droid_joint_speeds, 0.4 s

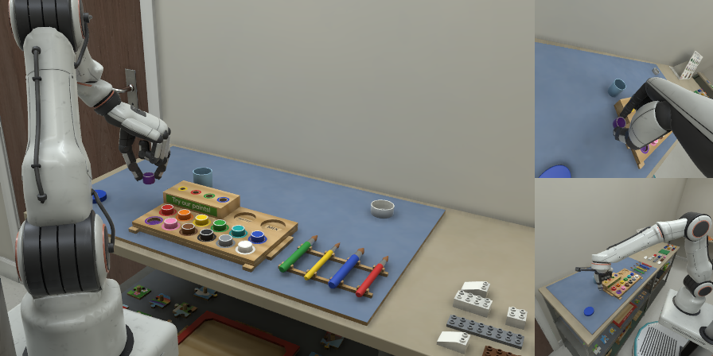R joints -36 23 98 -63 77 88, 597 231 96, 0 1 -100, 59 -81 -1, 12, tips 22 42 176, 22 88 178, 10 63 90, -14 59 81, -31 59 73. Torso joints 493. Base. Camera -509 -580 677, 84 37 -41, 41 -91 1

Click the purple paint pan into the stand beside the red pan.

[0.01, -0.53, 0.76, 0.00, -0.21, 0.23, 1.00, 0.000, 0.000, 0.000, 0.000, 0.000, 0.000, 0.000, 0.003, -0.003, 0.000, 0.000, 0.000, 0.000, 0.000, 0.000, 0.000, 0.000, 0.000, 0.000]
